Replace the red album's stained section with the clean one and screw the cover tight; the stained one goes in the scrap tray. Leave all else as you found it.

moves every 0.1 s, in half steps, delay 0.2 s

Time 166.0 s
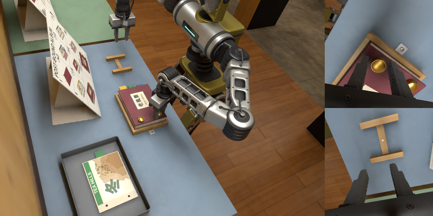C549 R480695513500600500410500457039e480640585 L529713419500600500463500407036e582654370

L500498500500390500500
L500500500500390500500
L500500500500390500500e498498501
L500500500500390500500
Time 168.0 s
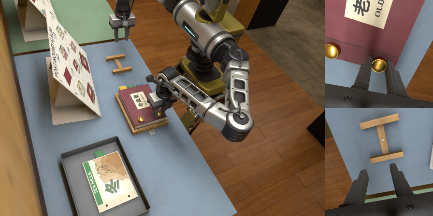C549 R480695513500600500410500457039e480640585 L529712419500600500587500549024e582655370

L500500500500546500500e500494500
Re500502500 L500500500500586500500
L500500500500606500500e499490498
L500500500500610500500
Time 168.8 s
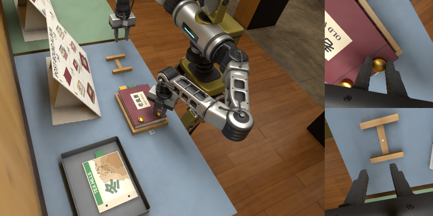C549 R480695513500600500410500457039e480641585 L529712419500600500580500440024e582654370

L500500500500610500500
L500500500500612500500
L502500499500612500500
L502500499500610500500
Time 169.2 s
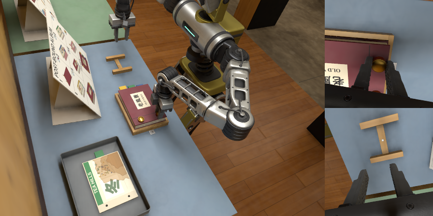C549 R480695513500600500410500457039e480640585 L529712419500600500509500400024e582653370

L502500499500610500500e502492499
L502500499500610500500
L502500499500610500500
L502500499500610500500
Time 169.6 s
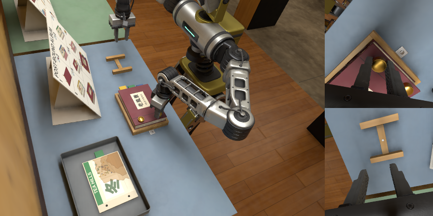C549 R480695513500600500410500457039e480640585 L529712419500600500433500426024e582653370

L502500499500610500500
L501500497500610500500e498494501
L501500497500610500500
L499500498500610500500
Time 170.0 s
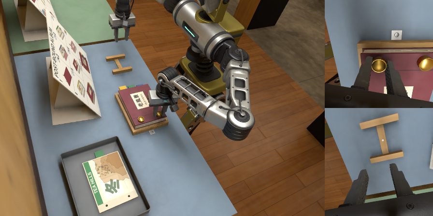C549 R480695513500600500410500457039e480640585 L529713419500600500401500510024e582652370

L499500498498610501500
L499500498498610501500
L499500498500610500500e499492498
L499500498500610500500
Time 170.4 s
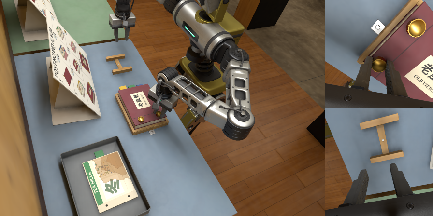C549 R480695513500600500410500457039e480640585 L529713419500600500432500574024e582653370

L499500498498610501500
L499500498500610500500
L499500498500612500500
L500500500500604500500e499496498
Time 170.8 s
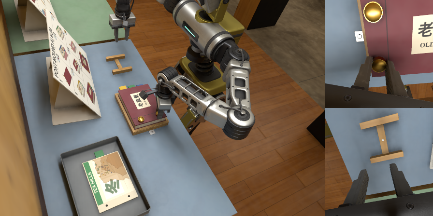C549 R480695513500600500410500457039e480640585 L529713419500600500519500598024e582652370

L500500500500564500500
hold
L500500500500504500500
hold
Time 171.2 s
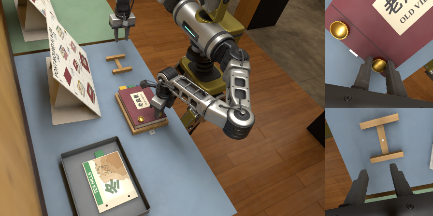C549 R480695513500600500410500457039e480640585 L529713419500600500555500584024e582651370

hold
L500500500500500500512
hold
hold
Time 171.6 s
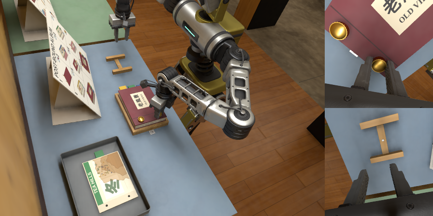C549 R480695513500600500410500457039e480640585 L529713419500600500555500583026e582651370

hold
L500500500500492500500
L500500500500454500500
L500500500500412500500
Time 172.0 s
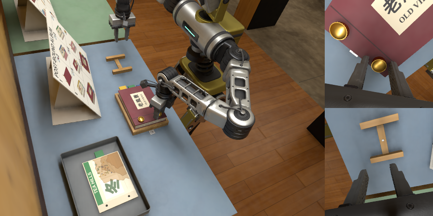C549 R480695513500600500410500457039e480640585 L529713419500600500550500587036e582651370

L500500500500394500500e501498497
L500500500500390500500
L500500500500390500500
L500500500500390500500
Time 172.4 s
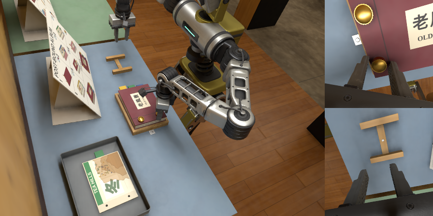C549 R480695513500600500410500457039e480640585 L529713419500600500483500599036e582652370

L500500500500390500500e499496498
L500500500500390500500
L500500500500390500500
L500500500500390500500
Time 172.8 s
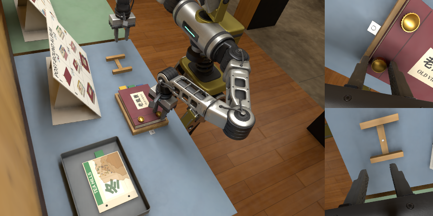C549 R480695513500600500410500457039e480640585 L529713419500600500411500545036e582652370

L500500500499390498500
L500500500499390498500e497498499
L500500500500388500500
L500500500500388500500
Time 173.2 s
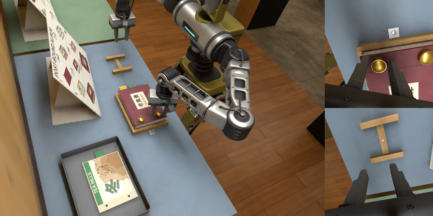C549 R480695513500600500410500457039e480640585 L529713419500600500406500465036e582653370

L500500500500390500500
L500500500500390500500e500500500
L500500500500390500500
L500500500500390500500
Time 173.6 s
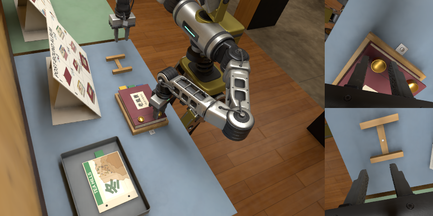C549 R480695513500600500410500457039e480640585 L529713419500600500454500411036e582653370

L500500500500390500500
L500500500500390500500e498498501
L500500500500390500500
L500500500500390500500
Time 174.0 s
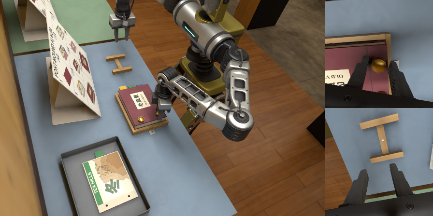C549 R480695513500600500410500457039e480640585 L529713419500600500534500406036e582654370

L500500500500390500500
L500500500500390500500
L500500500500390500500e500500500
L500500500500390500500
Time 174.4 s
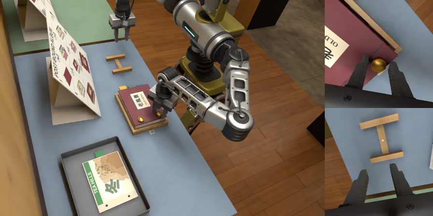C549 R480695513500600500410500457039e480640585 L529713419500600500592500462036e582655370

L500500500500390500500
L500500500500398500500e502500499
L500500500500436500500
L500500500500476500500
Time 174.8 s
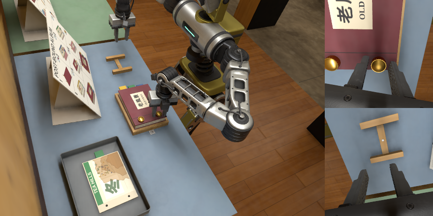C549 R480695513500600500410500457039e480640585 L529713419500600500591500540036e582655370

hold
hold
L500500500500502500480
hold
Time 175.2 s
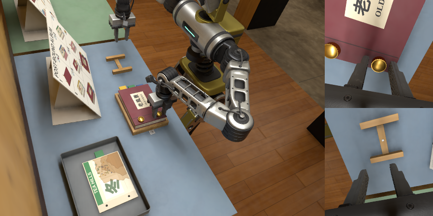C549 R480695513500600500410500457039e480640585 L529713419500600500587500550036e582655370

hold
hold
L500500500500508500500
L500500500500546500500
L500500500500586500500
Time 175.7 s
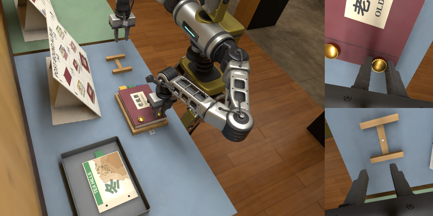C549 R480695513500600500410500457039e480640585 L529713419500600500588500548024e582655370

L500500500500606500500e498496501
L500500500500610500500
L500500500500610500500
L500500500500610500500
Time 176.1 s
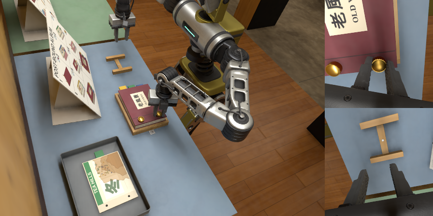C549 R480695513500600500410500457039e480639585 L529713419500600500599500487024e582654370

L500500500500610500500e501490497
L500500500500610500500
L500500500500610500500
L502500499500612500500
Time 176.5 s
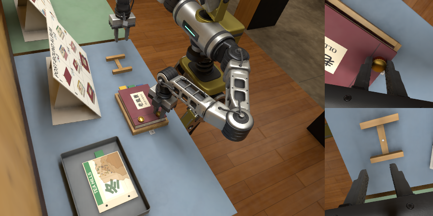C549 R480695513500600500410500457039e480641585 L529713419500600500549500413024e582653370

L502500499500612500500
L502500499500610500500e503492498
L502500499500610500500
L502500499500610500500
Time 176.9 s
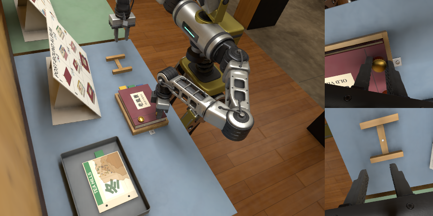C549 R480695513500600500410500457039e480640585 L529713419500600500478500402024e582653370

L502500499500610500500
L502500499500610500500
L501500497500610500500e502492499
L501500497500610500500
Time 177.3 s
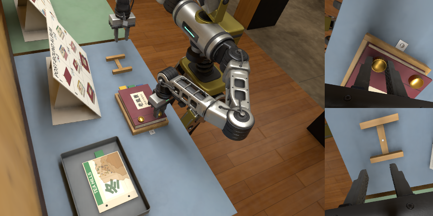C549 R480695513500600500410500457039e480640585 L529713419500600500409500460024e582653370

L501500497500610500500
L501500497500610500500
L501500497498610501500
L499500498498610501500e497494499
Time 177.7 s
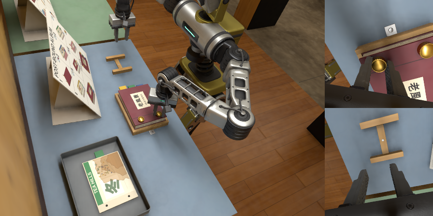C549 R480695513500600500410500457039e480640585 L529713419500600501405500531024e582652370

L499500498500610500500
L499500498500610500500
L499500498500610500500
L499500498500610500500e499496498
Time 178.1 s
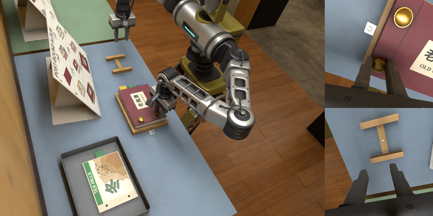C549 R480695513500600500410500457039e480640585 L529713419500600500458500591024e582652370

L499500498500610500500
L499500498500602500500
L500500500500564500500
L500500500500524500500
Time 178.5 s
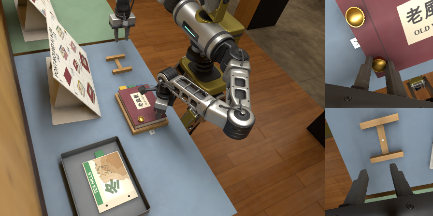C549 R480695513500600500410500457039e480640585 L529713419500600500546500589024e582652370

hold
hold
L500500500500500500512
hold
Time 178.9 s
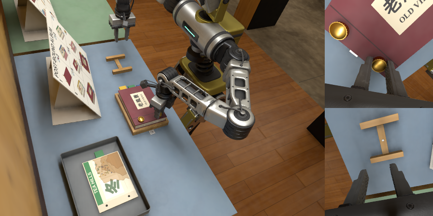C549 R480695513500600500410500457039e480640585 L529713419500600500555500583024e582652370

hold
hold
L500500500500492500500
L500500500500454500500e499496498
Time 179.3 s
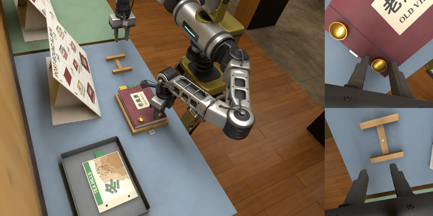C549 R480695513500600500410500457039e480640585 L529713419500600500555500583036e582652370

L500500500500412500500
L500500500500394500500
L500500500500390500500
L500500500500390500500e499498498
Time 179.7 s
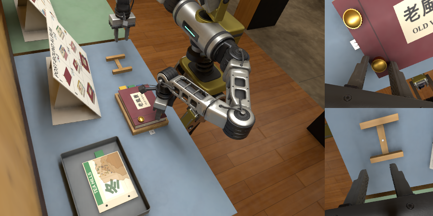C549 R480695513500600500410500457039e480640585 L529713419500600500494500600036e582652370

L500500500500390500500
L500500500500390500500
L500500500500390500500
L500500500500390500500e498500501
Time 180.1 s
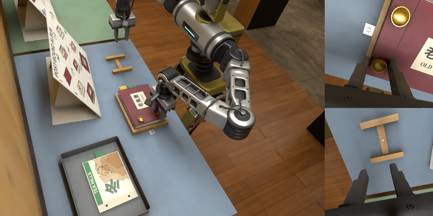C549 R480695513500600500410500457039e480640585 L529713419500600500429500570036e582652370

L500500500500390500500
L500500500499390498500
L500500500499388498500
L500500500500390500500e500500500
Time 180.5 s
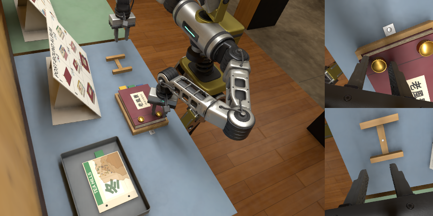C549 R480695513500600500410500457039e480640585 L529713419500600500400500495036e582653370

L500500500500390500500
L500500500500390500500
L500500500500390500500e502502499
L500500500500390500500
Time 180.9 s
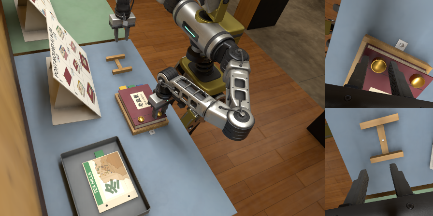C549 R480695513500600500410500457039e480640585 L529713419500600500436500423036e582653370

L500500500500390500500
L500500500500390500500e498498501
L500500500500390500500
L500500500500390500500
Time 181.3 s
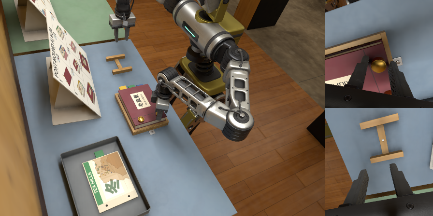C549 R480695513500600500410500457039e480640585 L529713419500600500514500401036e582654370

L500500500500390500500
L500500500500390500500e500502500
L500500500500390500500
L500500500500390500500
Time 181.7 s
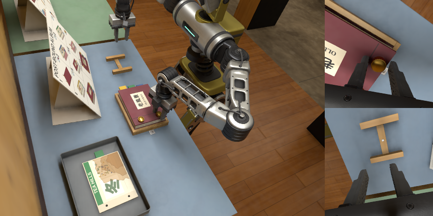C549 R480695513500600500410500457039e480640585 L529713419500600500588500452036e582654370

L500500500500390500500e500500500
L500500500500390500500
L500500500500396500500
L500500500500434500500
